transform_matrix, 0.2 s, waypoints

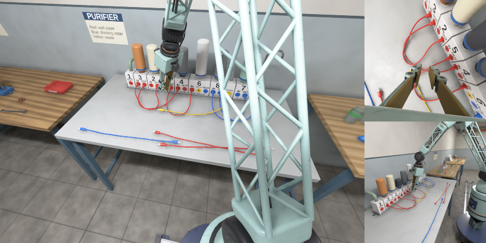R 832 -55 127, 25 9 -96, 39 -92 1, 27. Base. Head -24 45. Camera 55 177 651, 65 -29 -70, -41 -91 0
matrix: 0.886 0.390 0.252 0.832 0.379 -0.921 0.093 -0.055 0.268 0.013 -0.963 0.127; gripper: 0.027
base: 0.000 0.000 0.000
head: -0.418 0.781

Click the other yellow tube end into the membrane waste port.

matrix: 0.777 0.594 0.207 0.815 0.574 -0.804 0.154 -0.042 0.258 -0.001 -0.966 0.127
